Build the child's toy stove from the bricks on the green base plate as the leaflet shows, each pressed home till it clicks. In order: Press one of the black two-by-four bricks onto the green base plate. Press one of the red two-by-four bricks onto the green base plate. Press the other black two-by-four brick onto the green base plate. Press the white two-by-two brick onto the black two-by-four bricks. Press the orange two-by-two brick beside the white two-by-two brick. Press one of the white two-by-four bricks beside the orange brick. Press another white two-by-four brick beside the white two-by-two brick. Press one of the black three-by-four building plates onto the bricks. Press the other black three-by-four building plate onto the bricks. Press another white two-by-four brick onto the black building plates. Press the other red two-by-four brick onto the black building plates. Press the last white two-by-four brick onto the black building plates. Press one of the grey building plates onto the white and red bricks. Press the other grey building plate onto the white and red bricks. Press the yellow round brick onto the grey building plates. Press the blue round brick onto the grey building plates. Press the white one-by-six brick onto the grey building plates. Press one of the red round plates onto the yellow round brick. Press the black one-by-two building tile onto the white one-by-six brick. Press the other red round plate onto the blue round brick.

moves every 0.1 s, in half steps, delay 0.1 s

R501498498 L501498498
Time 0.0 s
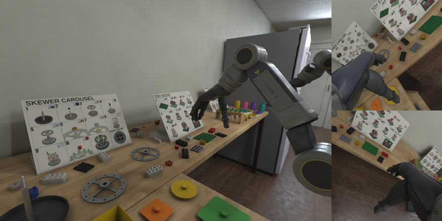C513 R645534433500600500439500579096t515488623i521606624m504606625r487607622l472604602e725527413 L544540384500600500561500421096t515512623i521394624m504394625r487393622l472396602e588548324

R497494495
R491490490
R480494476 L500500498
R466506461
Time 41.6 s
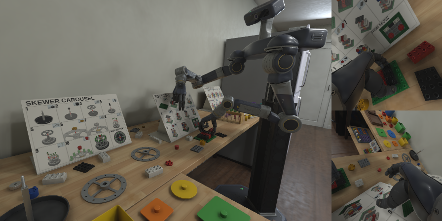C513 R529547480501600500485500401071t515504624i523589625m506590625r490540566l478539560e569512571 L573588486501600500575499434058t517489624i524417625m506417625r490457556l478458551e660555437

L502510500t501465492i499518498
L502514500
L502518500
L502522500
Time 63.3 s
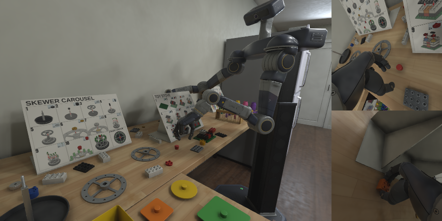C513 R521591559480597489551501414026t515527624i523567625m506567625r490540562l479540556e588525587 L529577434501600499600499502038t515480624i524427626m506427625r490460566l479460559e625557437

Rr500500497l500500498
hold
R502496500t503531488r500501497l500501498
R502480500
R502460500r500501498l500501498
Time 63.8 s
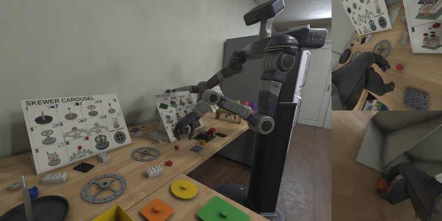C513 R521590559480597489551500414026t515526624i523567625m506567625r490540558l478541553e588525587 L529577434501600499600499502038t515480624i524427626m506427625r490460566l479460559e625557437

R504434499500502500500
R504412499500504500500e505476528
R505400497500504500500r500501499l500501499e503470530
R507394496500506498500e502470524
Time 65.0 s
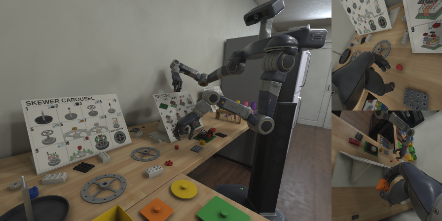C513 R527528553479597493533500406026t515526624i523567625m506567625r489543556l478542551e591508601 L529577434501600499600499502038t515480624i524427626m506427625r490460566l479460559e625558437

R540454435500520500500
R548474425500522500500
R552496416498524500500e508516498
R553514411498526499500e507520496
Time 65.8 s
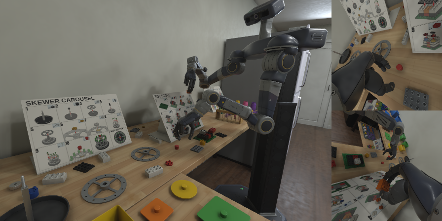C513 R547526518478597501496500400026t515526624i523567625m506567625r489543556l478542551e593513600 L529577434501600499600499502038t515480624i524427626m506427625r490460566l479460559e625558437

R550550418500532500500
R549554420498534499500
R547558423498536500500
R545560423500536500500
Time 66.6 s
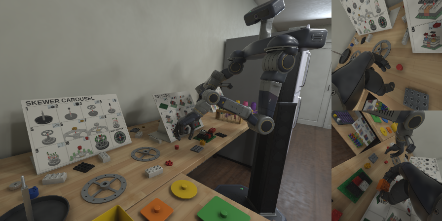C513 R567554485481598512447500415026t515526624i523567625m506567625r489543556l478542551e583528577 L529577434501600499600499502038t515480624i524427626m506427625r490460566l479460559e625558437

R524588461500522500500e523544459
R517584475500516502500e527536477
R509564487e521522493
R503542497498502500500e513510503
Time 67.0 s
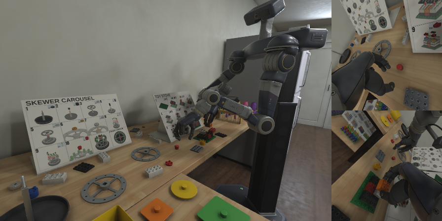C513 R572573477483597515435500424026t515526624i523567625m506567625r489543556l478542551e587538566 L529577434501600499600499502038t515480624i524427626m506427625r490460566l479460559e625557437

R500520500
R502506501
R502500501
hold
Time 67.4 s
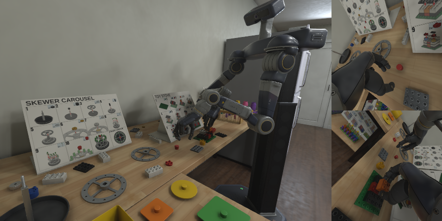C513 R572577477483598514435500424026t515526624i523567625m506567625r489543556l478542551e589539567 L529577434501600499600499502038t515480624i524427626m506427625r490460566l479460559e625558437

hold
R500500502502502500500
R501504504
R502512501
R502518501
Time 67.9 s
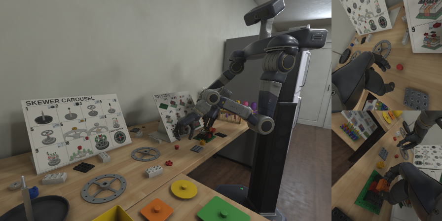C513 R572578477484598515434500425026t515526624i523567625m506567625r489543556l478542551e589539567 L529577434501600499600499502038t515480624i524427626m506427625r490460566l479460559e625558437

R502522501
R500522502500500502500
R499512502
R500504502
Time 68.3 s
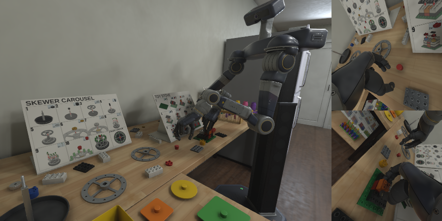C513 R572582478483597515434500425026t515526624i523567625m506567625r489543556l478542551e590540568 L529577434501600499600499502038t515480624i524427626m506427625r490460566l479460559e625558437

R500502502
hold
R502502500
R502504500
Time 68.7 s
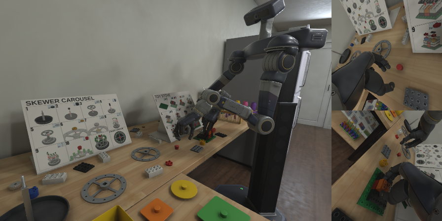C513 R571583478483597515434500425026t515526624i523567625m506567625r489543556l478542551e590540568 L529577434501600499600499502038t515480624i524427626m506427625r490460566l479460559e625558437

R502508500t502531489
R500510502
R500512502
R500516502
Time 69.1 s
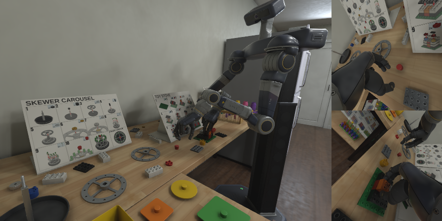C513 R571584478483597515434500425026t515526624i523567625m506567625r489543556l478542551e591540568 L529576434501600499600499502038t515480624i524427626m506427625r490460566l479460559e625558437

hold
hold
R499518502506500499500
R499522502508500498500
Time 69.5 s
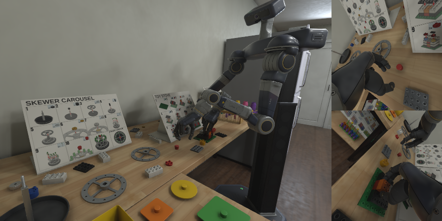C513 R571584477482597515434499425026t514526624i523566625m506566625r489543556l478542551e591541568 L529577434501600499600499502038t515480624i524427626m506427625r490460566l479460559e625558437

Rt504532488m500486494
R501520504505500497500
hold
hold
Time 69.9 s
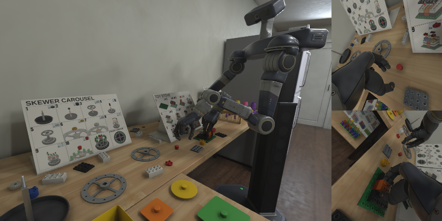C513 R571585477483597517434501425026t514524624i523564624m506565624r489543556l478542551e591541567 L529577434501600499600499502038t515480624i524427626m506427625r490460566l479460559e624558437

R501510504502500500500
R502500501t503526492i499490497m499490496
R502500500t501509498i500496499m500496499
R502500500500500500500t500499500i499500500m500501500
Rt500498500i500502500m500502500
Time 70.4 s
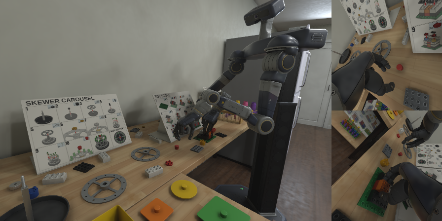C513 R571584477483597517434502425027t515523624i523565624m506566624r489543556l478542551e590541566 L529577434501600499600499502038t515480624i524427626m506427625r490460566l479460559e624558437

Rt500497500i500504500m500503500
Rt500497500i500505500m500504500
Rt500497500i500508501m500505500r500498504l501498503
Rt500499500i501509502r500499503l501497504
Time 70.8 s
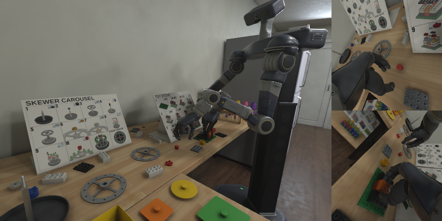C513 R571584477483597517434502425034t515520625i523568624m506570625r489543556l478542551e590541567 L529576434501600499600499502038t515480624i524427626m506427625r490460566l479460559e625558437

R500498500i501509502r500498507l500499504 L502498500t500504500i500495500m500496500
R500484500i501509501m500501501r500500504l501498503 L497492495500496500500t500513500i500487500m500487500
R499464502t500501500i501505500r500499503l501498503e487490497 L490486486500492500500t500517500i500483500m500483500
R491436514498500499500i500498500r500500502l501499503e481480509 L478490470500488500500t500514500
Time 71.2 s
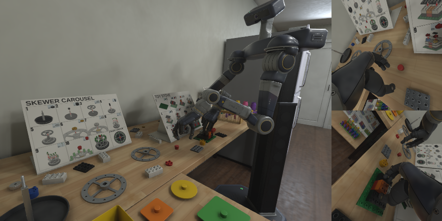C513 R571582477483597517434502425041t515519625i524578626m506573625r490541562l478539556e590541566 L528575433501600500600499504054t515487624i524418626m506419625r490460566l479460559e624558437

R480418527495500497500i500495500r500500502e480472521 L466496453500482502500
R470410538495500495500r500500502 L456504438500476502500
R464410546494500493500r500500502l500500501 L448508428500474500500
R463410550494500493500l500500501 L445508425500474500500e447482476
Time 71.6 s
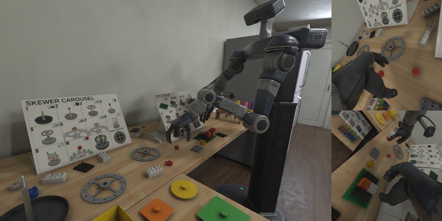C513 R566564484486598513434501425038t515520625i524574626m506573626r490541565l479539558e586535571 L519576421500600500598500519074t515498624i524409626m506409625r490460566l479460559e617556435

R463410550494500493500r500499501 L445508425500472502500
R463410550494500493500 L444510423499472502500
R462412548494500493500e485456532 L445510425499474502500
R460412549494500493500e485452530 L447508424499476502500
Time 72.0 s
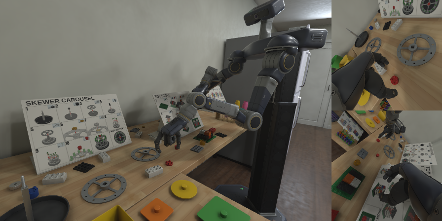C513 R557544495491599509434501425038t515520625i524573626m506573626r490540566l478539559e584528579 L506578404500600500592499539074t515498624i524409626m506409625r490460566l479460559e605551430

R461412551494502493500e486454526 L447510426498476500500
R463412550494502493500e485454524 L454514437498478500500
R463412550495500495500 L464516451499482502500
R464416548495500495500 L478518468499488502500
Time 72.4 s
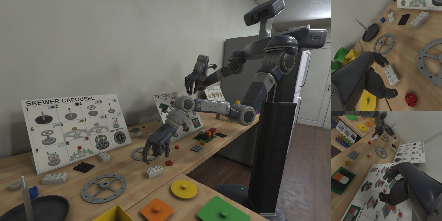C513 R548524505496600504433501425038t515520625i524573626m506573626r490540566l478539559e581517586 L495581389501600500584499554074t515498624i524409626m506409625r490460566l479460559e593543425

R469424542495500495500 L492518485
R477442532497500495500 L499512496
R487462522
R494482510
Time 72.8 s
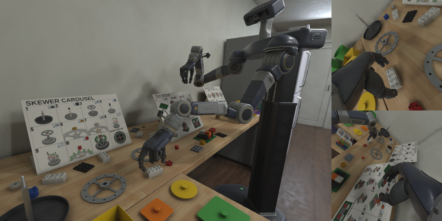C513 R541509514500600501433501425038t515520625i524573626m506573626r490540566l478539559e578508589 L493585386500600500582500557074t515498624i524409626m506409625r490460566l479460559e589541424

R499496502500500500500 L502498501500498500500
hold
hold
hold
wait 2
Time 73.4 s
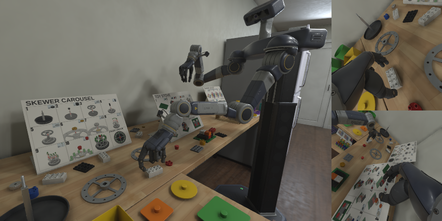C513 R540508514500600501434501425038t515520625i524573626m506573626r490540566l478539559e578507589 L493585386500600500581500558074t515498624i524409626m506409625r490460566l479460559e589540424

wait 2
L506504499
L510510498500502500500
L508516498
L504520499
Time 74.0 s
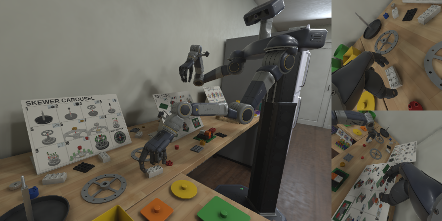C513 R540508514500600501434501425038t515520625i524573626m506573626r490540566l478539559e578507589 L494586386500600500582500557074t515498624i524409626m506409625r490460566l479460559e590541424

L502520501
L502516501
hold
hold
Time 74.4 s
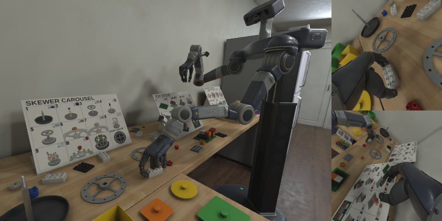C513 R540508514500600501434501425038t515520625i524573626m506573626r490540566l478539559e578507589 L494591386500600500582500557074t515498624i524409626m506409625r490460566l479460559e591541424

Lt500494500i500503500m500504500
Lt500493500i500504500m500505500
Li500504500m500505500
Lt500494500i500504500m500505500
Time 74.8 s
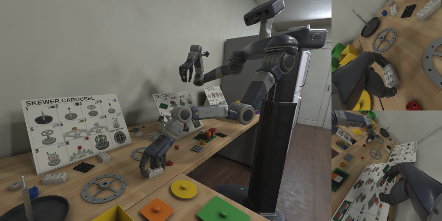C513 R540508514500600501434501425038t515520625i524573626m506573626r490540566l478539559e578507589 L494590386500600500582500557065t515493624i524412626m506413625r490460566l479460559e591541424

Lt500495500i500504500m500505500
Lt500500501i500504500m499500500
Lt500498500i500499500m500501500
Lt501485499i499505500m500506499r500500499l500500499
Lt502472496i499511499m500513498r500500497l500500497
Lt502465493i499517499m500517497
